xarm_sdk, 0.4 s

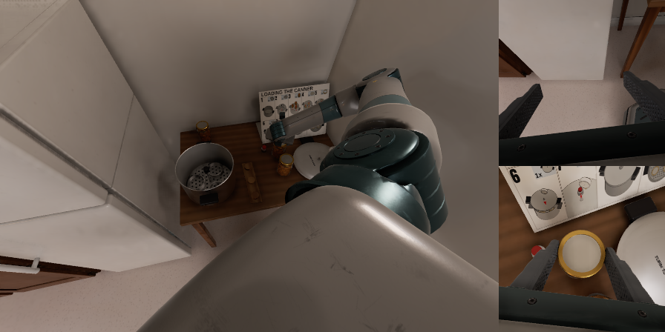R 462 -640 884, 24 -50 -83, -89 -45 1, 72. L 315 373 920, 61 -27 -75, -40 -92 0, 128. Base. Head -44 56. Camera 104 -53 1635, 40 -39 -83, -70 -71 0
right.set_servo_cartesian([461.8, -640.1, 884.0, 179.4, -33.5, -62.8])
right.set_gripper_position(478)
left.set_servo_cartesian([315.2, 372.9, 920.5, -179.7, -41.8, -23.9])
left.set_gripper_position(850)
base.move(0.0, 0.0, 0.0)
head.move(-44.4, 55.8)

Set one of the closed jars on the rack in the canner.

right.set_servo_cartesian([467.2, -611.9, 977.2, 179.5, -33.7, -56.7])
right.set_gripper_position(412)
left.set_servo_cartesian([314.7, 373.3, 920.7, -179.7, -41.9, -23.9])
base.move(0.0, -0.1, 0.0)
